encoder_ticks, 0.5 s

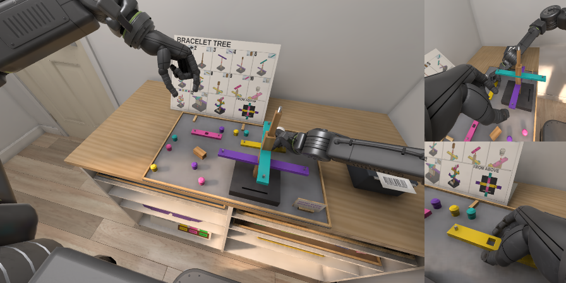R joints 91 40 -115 99 46 -23 102, 578 -55 20, -2 59 -81, 100 3 0, 20, tips 13 17 105, 13 62 105, 5 36 62, -9 34 56, -18 33 50. L joints 115 62 -93 103 136 -70 3, 433 161 298, -38 -32 -87, -64 77 0, 19, tips 13 -17 105, 13 -62 105, 6 -37 62, -8 -33 55, -18 -33 50. Torso joints 625. Base. Camera 130 21 494, 65 17 -74, 26 -97 0
3085,2498,738,3170,2572,1787,3209,20,13,17,105,13,62,105,5,36,62,-9,34,56,-18,33,50,3361,2757,994,3226,3596,1247,2078,19,13,-17,105,13,-62,105,6,-37,62,-8,-33,55,-18,-33,50,625,0,0,2048

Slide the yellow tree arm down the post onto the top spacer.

3083,2497,739,3169,2569,1786,3210,0,13,25,105,13,53,105,5,36,62,-9,34,55,-18,33,50,3360,2756,994,3225,3597,1247,2078,20,13,-17,105,13,-61,105,6,-37,62,-8,-33,55,-18,-33,50,625,0,0,2048
